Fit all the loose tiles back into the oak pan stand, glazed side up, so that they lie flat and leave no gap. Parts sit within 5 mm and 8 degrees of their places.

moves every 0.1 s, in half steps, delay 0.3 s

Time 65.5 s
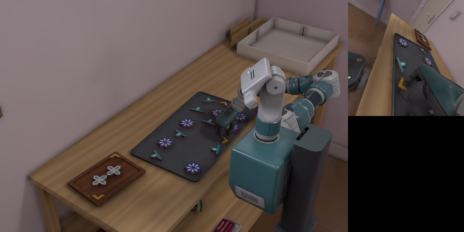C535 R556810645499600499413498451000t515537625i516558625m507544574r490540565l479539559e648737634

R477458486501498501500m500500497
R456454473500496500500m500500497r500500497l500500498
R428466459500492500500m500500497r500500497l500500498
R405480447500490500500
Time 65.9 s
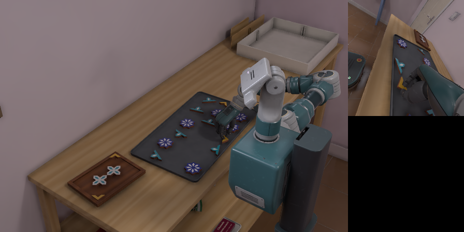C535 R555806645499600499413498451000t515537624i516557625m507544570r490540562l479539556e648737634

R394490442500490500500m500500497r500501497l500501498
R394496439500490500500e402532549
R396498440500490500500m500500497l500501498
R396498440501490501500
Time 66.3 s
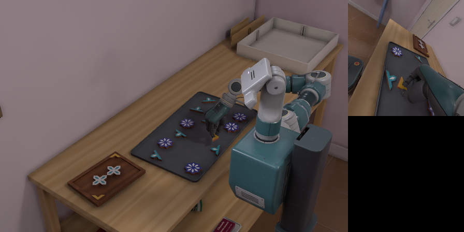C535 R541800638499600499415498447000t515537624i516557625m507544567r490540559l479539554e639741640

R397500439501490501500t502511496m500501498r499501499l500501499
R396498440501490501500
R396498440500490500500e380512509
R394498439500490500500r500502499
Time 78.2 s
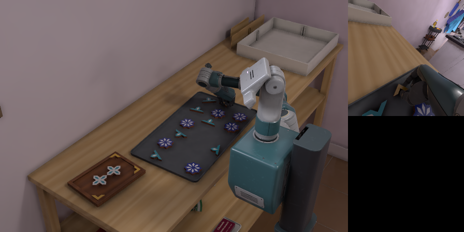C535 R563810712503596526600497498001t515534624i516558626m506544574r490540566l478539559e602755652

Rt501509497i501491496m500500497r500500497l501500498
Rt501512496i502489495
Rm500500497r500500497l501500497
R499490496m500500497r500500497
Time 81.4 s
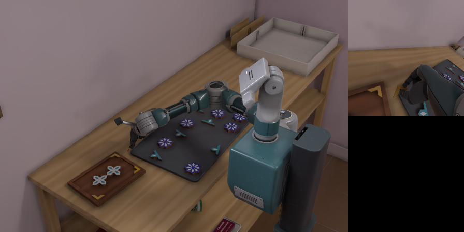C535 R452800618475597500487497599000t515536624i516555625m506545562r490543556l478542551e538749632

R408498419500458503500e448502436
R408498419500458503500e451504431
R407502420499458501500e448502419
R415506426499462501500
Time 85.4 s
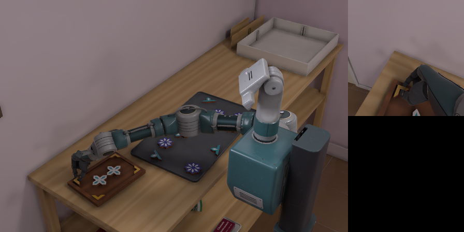C535 R407807581481597484429497570003t515534624i516559626m506545562r490543556l478542551e514753597

Ri500502500m500500505r500500504
Rm500500503r500500504l500500503
Ri500499500m500500502l500500502
Rm500500502r500500502l500500502
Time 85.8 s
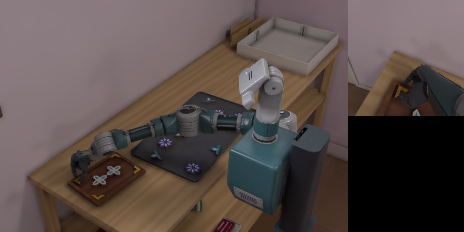C535 R408807581481597484428497570012t515528624i515567625m507544568r490541561l478540556e515753598

Rr500500502
Rm500500502
R500498503m500500502r500499501
R494498508r500499501
R489496506m499500502
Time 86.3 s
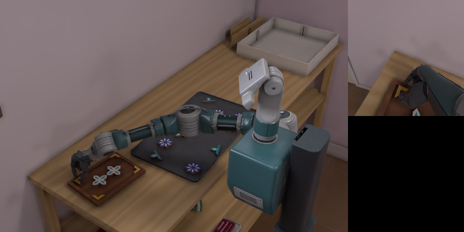C535 R408807581481597484429497570013t515527624i515566625m507544572r490541565l478540559e515753598

R486498497
R489498491
hold
hold
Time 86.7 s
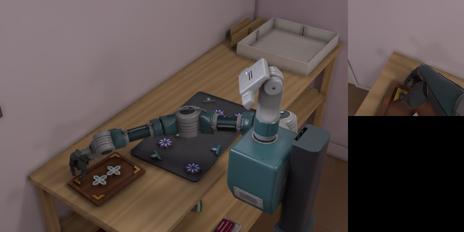C535 R405806582481597484428497570012t515527624i515566625m506543574r490540566l478540559e513753594

hold
hold
hold
R506500500
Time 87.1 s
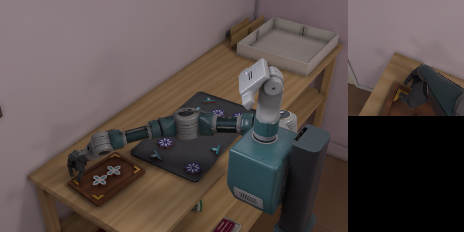C535 R404806582481597484429497570012t515527624i515566625m506543574r490540566l478540559e513753593

R508500500
R504498499
R497498500
hold
hold
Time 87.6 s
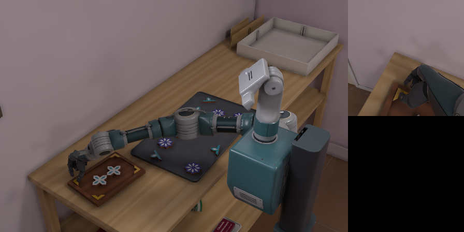C535 R405807582481597484428497570012t515527624i515566625m506543574r490540566l478540559e513753594

hold
hold
R504484499t500496500i500504500
R508470500500502500500
R531466514500504497500i500503500e513480544
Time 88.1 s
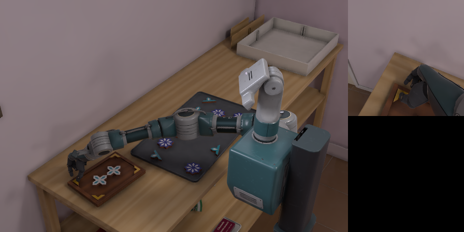C535 R404807582481597484429497570012t515527624i515566625m506543574r490540566l478540559e513753593

R559472529503508494500e525482574
R588482543504512493500e536484593
R604492548504516490500e548486596
R613496554506516489500
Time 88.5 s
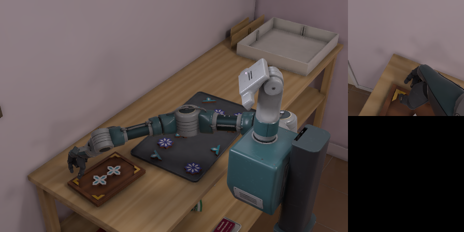C535 R408801584481597485430498571018t515523624i515570625m506543575r490540566l478540559e516749602

R614498553506516489500
R612500553506516489500
R610500551506516489500e561490567
R610500551506516489500e559486560
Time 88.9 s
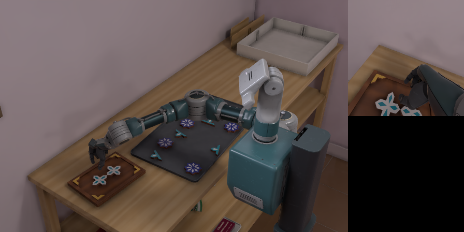C535 R430799594486598490438499579018t515523624i515570625m506543575r490540566l478540559e528747622

R612500553506516489500
R612504553507518487500
R609506550509516489500
R590514540507514490500e555496536
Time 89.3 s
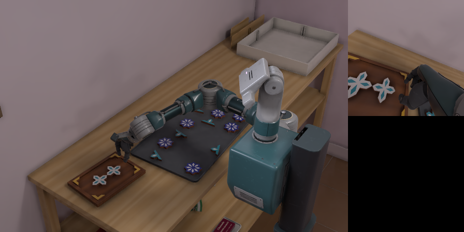C535 R454799605491600496448499586018t515523624i515570625m506543575r490540566l478540559e542745636

R569520530504510493500
R542520517503506494500
R523520509
R508512503501502499500
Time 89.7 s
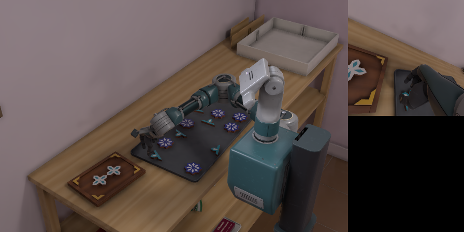C535 R476801616497600501458498591018t515523624i515570625m506543575r490540566l478540559e554745644

hold
hold
hold
hold
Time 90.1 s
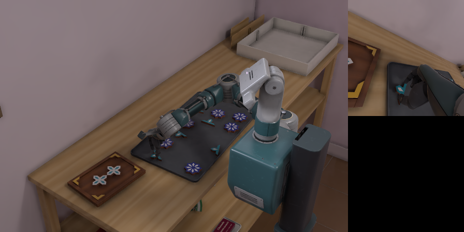C535 R480805618499600502460498592018t515523624i515570625m506543575r490540566l478540559e556747644

hold
R499498496
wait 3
R499506496
R494512494501502499500
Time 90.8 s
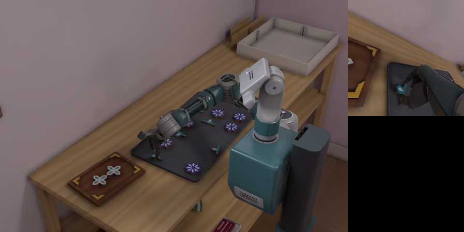C535 R480805617499600502460498592018t515523624i515570625m506543575r490540566l478540559e555747644

R496518496
R499522496
R501518496
R500510497
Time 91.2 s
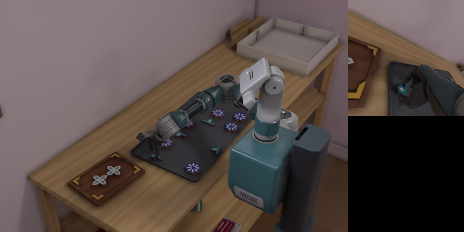C535 R479807617500600503461497592018t515523624i515570625m506543575r490540566l478540559e554748643

R500504497
R500502497
hold
hold
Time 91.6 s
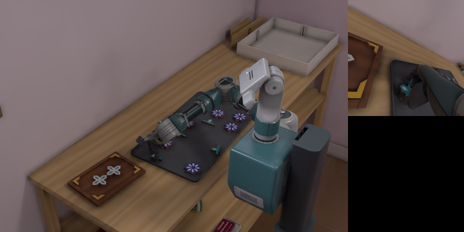C535 R479810617500600503461497592018t515523624i515570625m506543575r490540566l478540559e554749643

Rt501502500i500498500
Rt501504500i500496500
Rt500504500
Rt500504500i500496500
Rt500503500i500496500
Rt500503500i500496500
Rt500503500i500495500
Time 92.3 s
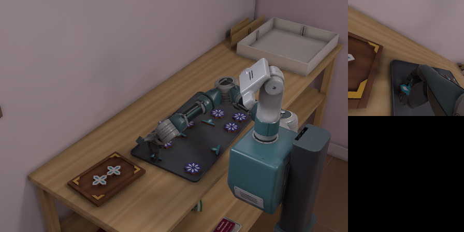C535 R479810617500600503461497592013t515527624i516567625m506543574r490540566l478540559e554750643

Rt500503500i500495500
Rt500499500i500499500
Rt500504499i500495498m500500499r500500499
Rt501509498i501491497m501500497r500500497l501500498
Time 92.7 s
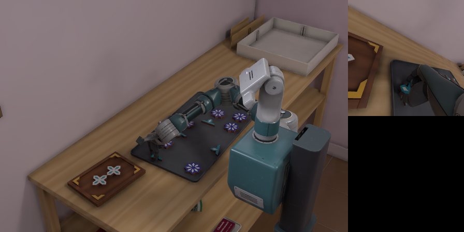C535 R479810617500600503461497592008t515530624i516563626m506543574r490540566l478540559e554750643

Rt501512497i501490497
R501498499m500500497r500500497l501501497
R501488499t501512497i502489497m500500497r500500497
R499474496500498500500m500500497l501500498
